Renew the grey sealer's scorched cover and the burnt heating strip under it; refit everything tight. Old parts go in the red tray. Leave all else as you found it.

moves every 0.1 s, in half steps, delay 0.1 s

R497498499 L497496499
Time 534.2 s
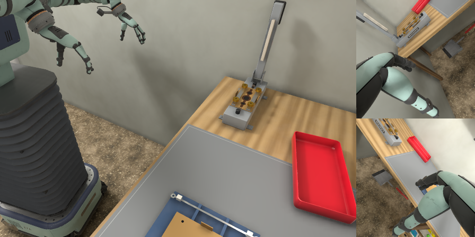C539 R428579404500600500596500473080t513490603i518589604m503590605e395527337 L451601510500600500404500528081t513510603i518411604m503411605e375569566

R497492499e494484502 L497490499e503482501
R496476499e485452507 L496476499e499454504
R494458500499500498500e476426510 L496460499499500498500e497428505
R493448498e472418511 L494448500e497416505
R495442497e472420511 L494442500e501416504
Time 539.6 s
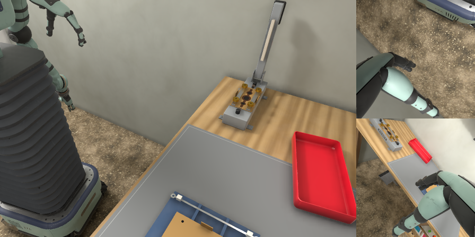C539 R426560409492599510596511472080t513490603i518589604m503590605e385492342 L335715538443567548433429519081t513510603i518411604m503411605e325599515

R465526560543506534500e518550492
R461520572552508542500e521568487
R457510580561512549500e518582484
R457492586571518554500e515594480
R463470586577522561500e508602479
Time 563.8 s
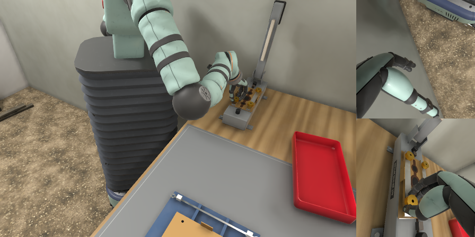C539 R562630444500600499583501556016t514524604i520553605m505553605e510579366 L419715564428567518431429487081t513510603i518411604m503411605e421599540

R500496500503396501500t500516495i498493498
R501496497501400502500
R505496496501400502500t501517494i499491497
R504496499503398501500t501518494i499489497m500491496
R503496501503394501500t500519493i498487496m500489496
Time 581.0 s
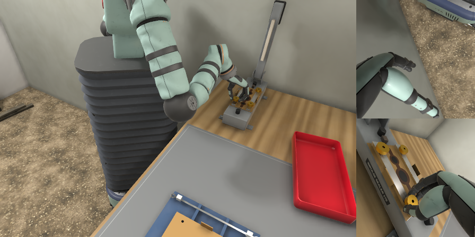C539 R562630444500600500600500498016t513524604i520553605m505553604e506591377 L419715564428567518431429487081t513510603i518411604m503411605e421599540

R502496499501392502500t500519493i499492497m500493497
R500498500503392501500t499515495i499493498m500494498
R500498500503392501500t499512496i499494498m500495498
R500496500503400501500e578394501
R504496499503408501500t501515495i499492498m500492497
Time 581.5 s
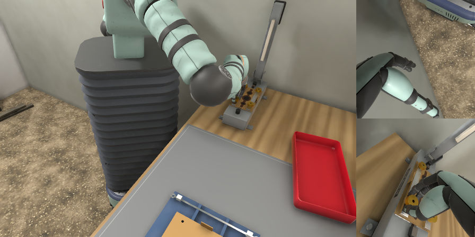C539 R561630444500600499555501584017t512524604i520554605m505554605e522562361 L419715564428567518431429487081t513510603i518411604m503411605e421599540

R505496496500408500500t502521493i499489497m500489496
R504496499500402500500t502527489i498486495m500487494
R503496501503394501500i497484494m500486494
R501496502503392501500t501524490m500487494
R501496502501392502500t500522491i497486495m500488495
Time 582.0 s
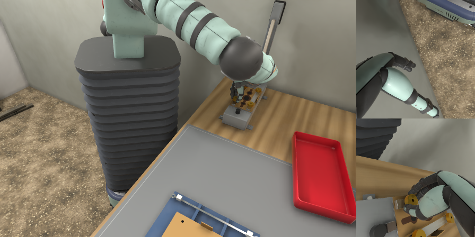C539 R562630444500600500467500594016t513526604i521554605m505554605e536554369 L419715564428567518431429487081t513510603i518411604m503411605e420599540

R501496502500392500500t500520492i498487495m500489495e551506576
R500496500500392500500t500518493i498489496m500490496
R498496501500392500500t500516494i498490497m500491496
R500496500499402498500t500515495m500491497
R500496500497418499500t500516495
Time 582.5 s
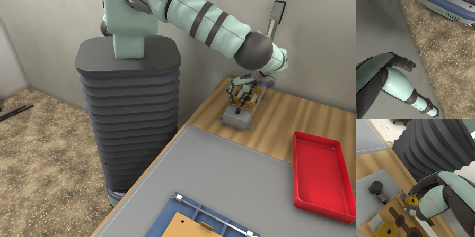C539 R562630444499600501403499523016t512525604i520554605m505554605e547556388 L419715564428567518431429487081t513510603i518411604m503411605e420599540

R500496500498444501500t500517494m500491496
R500496500500474500500
hold
Rt501519494i498488496m500490496
Rt501520493m500489496
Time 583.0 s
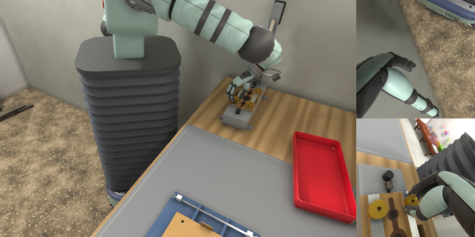C539 R562630444499600501402500480017t512525604i520554605m505555605e550556396 L419715564428567518431429487081t513510603i518411604m503411605e420599540

R500496500500504500500t501511497i499494498m500494498
R500496500500512500500t500500499i501500500m500499500
R500496500499528498500t500499500i500501500m500501500
R497496499499548498500t500498500i500501500m500501500
R497496499500572500500t500498500i499502500m500502499
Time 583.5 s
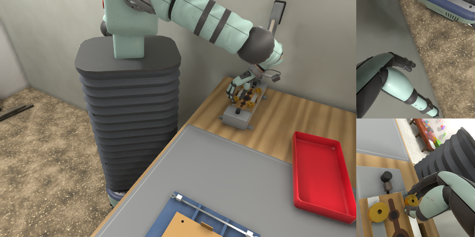C539 R562630444500600500400500491019t512524604i521556605m505556606e550556394 L419715564428567518431429487081t513510603i518411604m503411605e420599540

R500498500501594502500t500498500i499503500m500502499e473496439
R500498500500606500500t501498500m500502500
R497498499500610500500m500501500
R497496499502610499500
R497496499502610499500t500499500
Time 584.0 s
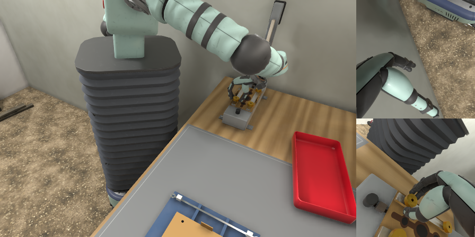C539 R562630444500600499429501570025t512521604i520559605m505559605e542555378 L419715564428567518431429487081t513510603i518411604m503411605e420599540

R497498499500604500500t500499500m500501500e463474445
R500498500500594500500
R498498501502588499500t501499501
R495498504503584501500e456526470
R495496504503582501500e430576473
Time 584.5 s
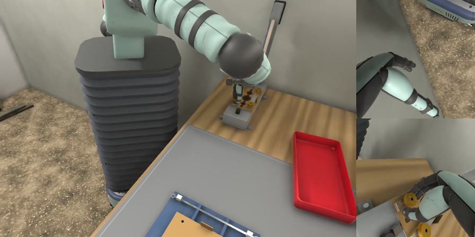C539 R562630443500600499515501599027t512520604i520560605m505560605e533549364 L419715564428567518431429487081t513510603i518411604m503411605e420599540

R498498501499588498500
R501498497497600497500m501500500
R504498499499610496500
R504498499499612498500
R502498499497612499500
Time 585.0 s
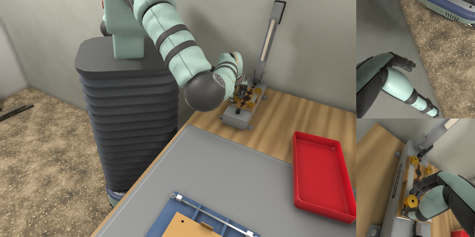C539 R562630444499600501586501551027t513519605i520560605m505560605e515573364 L419715564428567518431429487081t513510603i518411604m503411605e420599540

R502498499497612499500
R500498500496606499500
R498498501496588499500
R497498499496562499500
R497500499496530501500
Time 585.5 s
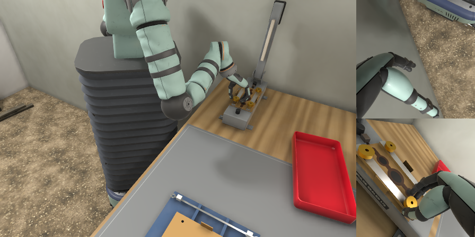C539 R562629444500600502591501458028t513519605i520560605m506560605e501601392 L419715564428567518431429487081t513510603i518411604m503411605e420599540

hold
hold
R499498498498500501500
R500498500
hold
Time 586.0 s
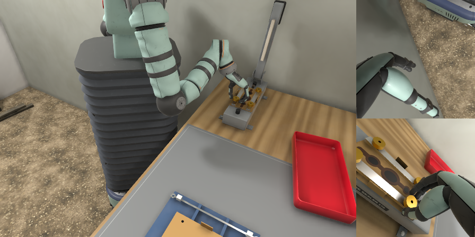C539 R562630444500600500584500446028t513519605i520560605m506560605e498604399 L419715564428567518431429487081t513510603i518411604m503411605e420599540

Rt500506500i500495500m500496500
R500498500500498500500m500495500
R500498500500494500500i500495500
R499498498500492500500t500504499i500499500m499500500
R501498497500488500500t501514495i500495498m499496498
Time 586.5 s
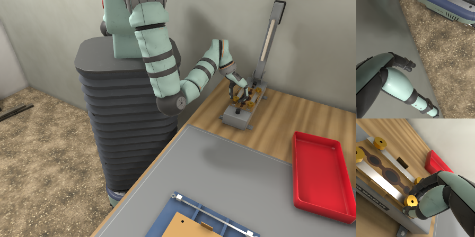C539 R562630444500600500585500448021t513522605i520555606m506556605e498604398 L419715564428567518431429487081t513510603i518411604m503411605e420599540

R501498497500482500500t502524491i499489496m499491496
R502498499500470500500t503528488i498487495m500489495e524474446
R502498499502452499500t503532484i498485494m500487494
R503496497502434499500t504533484i498484494
R503496497501412502500m499487494
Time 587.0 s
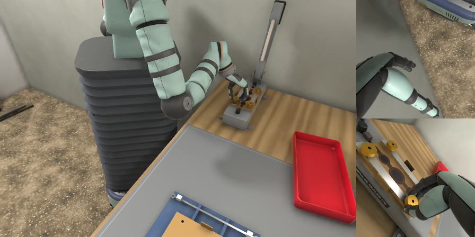C539 R562630444500600500596500471016t513525604i520554605m505554604e503598386 L419715564428567518431429487081t513510603i518411604m503411605e421599540

R504496499501396502500t503531486i497486495e558388394
R504496499503392501500t502528488i497488496m500489496
R502498499503392501500t501524491i497490497m501492497
R502498499501390502500t500520493i498492498m501494498
R502496499501394502500t500517494i498493498m500495498
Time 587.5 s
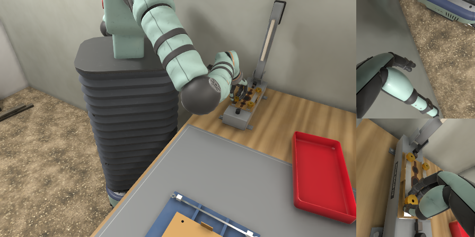C539 R561630444499600499574501567016t514525604i520554605m505554604e520565361 L419715564428567518431429487081t513510603i518411604m503411605e420599540

R503496501503406501500t500514495i499493498e577398510
R504496499503416501500
R506496498500414500500t500517494i499492497m501493497
R504496501500404500500t500522492i498488496m500491496
R501496502503396501500t500527488i497484494m500488495
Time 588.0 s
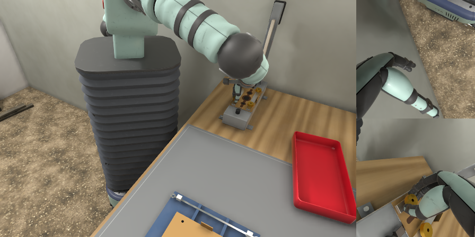C539 R562630443500600499505501600017t515526604i521555605m505555604e534549365 L419715564428567518431429487081t513510603i518411604m503411605e420599540

R501494502503392501500t501530486i497483494m500486494
R501494502503390501500m500486494
R501494502500390500500t502529487
R499494503500392500500t502527488i497485494m499487494
R499494503500392500500t502524490i497486495m499488495
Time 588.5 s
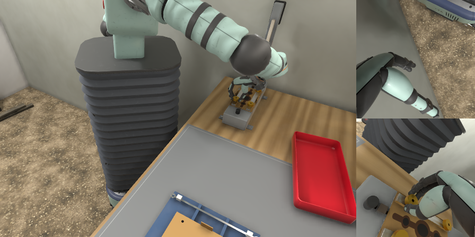C539 R562630444500600500418500558016t513526604i521554605m505555604e544555380 L419715564428567518431429487081t513510603i518411604m503411605e420599540

R498494501500402500500t502521492i498489497m500490496
R498494501500418500500t501519493m500491497
R498492501497448499500t501518494i498490497m500492497e516488535
R498490501497478499500t501516495i498490497m500492497
R498490501t501514495i498491497m500493497
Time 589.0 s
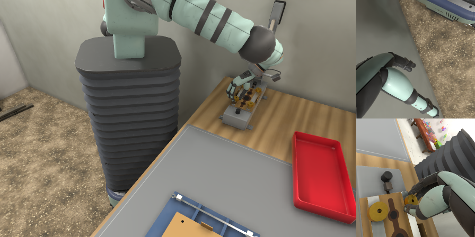C539 R562629444500600500401500483016t513526604i520555605m505555605e551555395 L419715564428567518431429487081t513510603i518411604m503411605e420599540

R497490499t500513495i499492497
Rt500513496m501494497
Rt500516495i499491497m501493497
Rt502521492i498489496m500490495
R498494501500504500500t501510497i499495498m500495498
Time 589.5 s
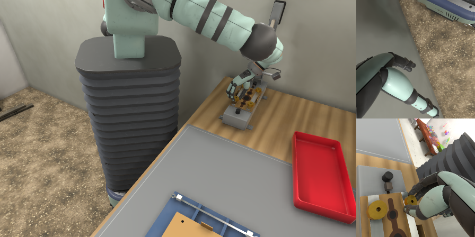C539 R562629444500600500402500480017t513525604i520555605m505555605e551554396 L419715564428567518431429487081t513510603i518411604m503411605e420599540

R498496501500512500500t500499500i500501500m499500500
R498496501500528500500i500501500m500501500
R497496499500546500500t500498500i500502500m500502500
R497496499500566500500t500498500i500502500m500502500
R499498498500586500500t501498500i500502500m500503500
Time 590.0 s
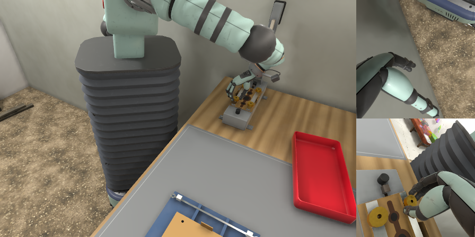C539 R562629444500600500400500501021t512523604i520557605m505557605e550555393 L419715564428567518431429487081t513510603i518411604m503411605e421599540

R499500498502596499500t501498500m500501500
R499500498502600499500t500497500
R499498498500600500500t500498500e458490432
R497498499500598500500i500501500
R497500499500598500500
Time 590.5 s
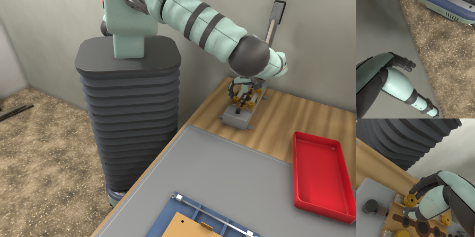C539 R562629444500600499438500578026t513520604i520559605m505559605e541554375 L419715564428567518431429487081t513510603i518411604m503411605e421599540

R498500501500600500500m500501500
R498498501501590497500
R498498501502572499500
R497498503502546499500
R499498503502520499500
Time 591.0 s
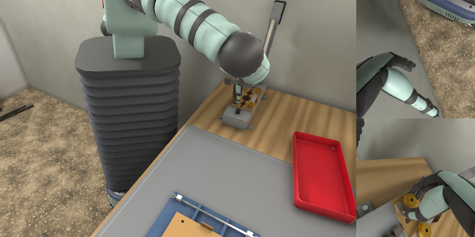C539 R562630443499600499517501599027t513520604i520560605m505560605e533549364 L419715564428567518431429487081t513510603i518411604m503411605e421599540

R500496500
hold
hold
R498498501500498500500t500504500i500496500m501496500
R498498501500496500500
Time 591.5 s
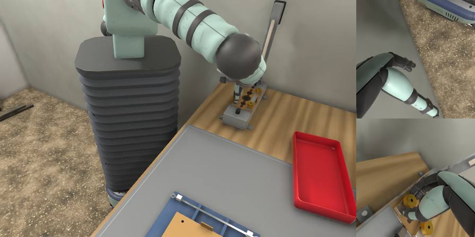C539 R562630444500600500525500597027t513520604i520560605m505560605e532549363 L419715564428567518431429487081t513510603i518411604m503411605e421599540

R500498500500494500500t500504500i500496500m500496500
R501496502500492500500t500501500i499500500m499500500
R501496502500486500500t502521493i498490497m499491496
R500498500500478500500t503531486i498484495m499486494
R500498500500464500500t503526489i498487496m500489496
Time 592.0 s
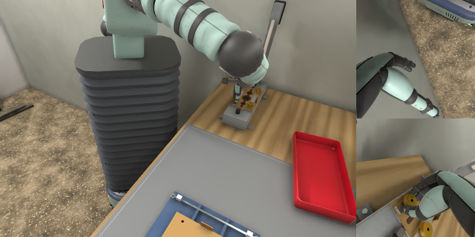C539 R562630444500600500516500599017t513525604i520556605m505554604e533548364 L419715564428567518431429487081t513510603i518411604m503411605e421599540

R501498502498444501500t503528487i498485495m500489495
R501496502500420500500t503530485i497483493m500487494
R499496503500398500500t503531484i498482493m500486493
R499496503500386500500e545518565
R498496501500384500500
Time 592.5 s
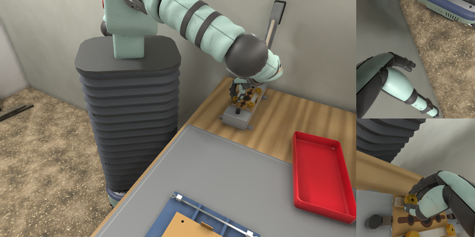C539 R562630444500600500448500585015t514526604i521555605m505554604e538552371 L419715564428567518431429487081t513510603i518411604m503411605e421599540

R498496501500382500500t502528487i497484495m500488495
R498494501499382498500t502524489i497486495m500489495
R497494499497394499500t503521491i497488496m499490496e537494574
R497496499497412499500t503518493i497491497m499492497
R499494498497444499500t503516494m499493497
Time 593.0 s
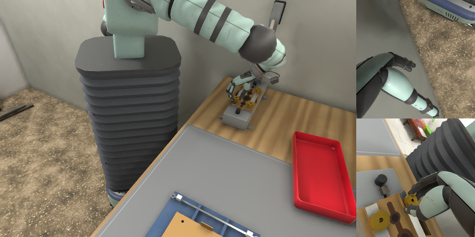C539 R562629444500600501400500498016t512526604i521555605m505555604e550554392 L419715564428567518431429487081t513510603i518411604m503411605e421599540

R499490498t503510497i498495498m500496498
R497492499500496500500t502512496i498492498m500495498
Rt502516495i498490497m500493497
Rt503521492i498487496m500491496
Rt503525489i498485495m500489495
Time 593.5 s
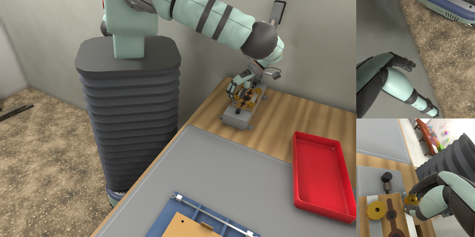C539 R562628444500600501402500480017t513525604i520556605m504554604e552553396 L419715564428567518431429487081t513510603i518411604m503411605e420599540

Rt503527488m500488495
R497484499498510501500t503528488i498483494m500487495
R496464495500526500500t503527488
R479466480500550500500t503526489i498484495
R454486456500574500500m500488496
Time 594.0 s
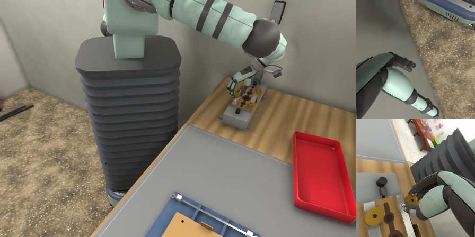C539 R561624443500600500400500495016t513526604i520555605m504554604e551551393 L419715564428567518431429488081t513510603i518411604m503411605e420599540

R437502437500588500500
R428508429500594500500e414480375
R429516433501592502500t503524490i497486495m500489495e406474388
R436526441501590502500t502521492i497488496m500491496
R452544457500578500500t502518494i498490497m501492497
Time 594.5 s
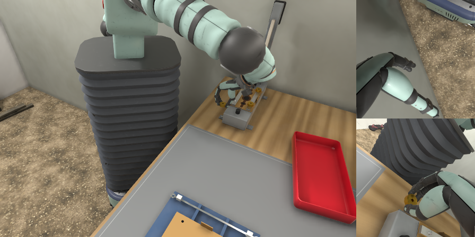C539 R544627427500600500429500570016t513526604i520555605m504554605e533546363 L419715564428567518431429487081t513510603i518411604m503411605e420599540

R473564475500566500500t502516495m501493497
R488570489500550500500
R497560497500534500500t502516495i498491497m500494497
R500544500500518500500t501515495
R499530503500508500500
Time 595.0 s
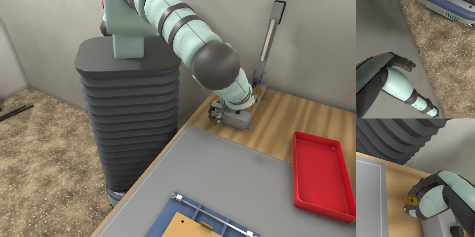C539 R539643422499600500470500595017t513525604i520555605m505554604e520551355 L419715564428567518431429487081t513510603i518411604m503411605e420599540

R499516503t502520493i498489497m500492497
Rt502517494i499491497m500494497
Rt502518494i499490497m500493497
hold
R500498500
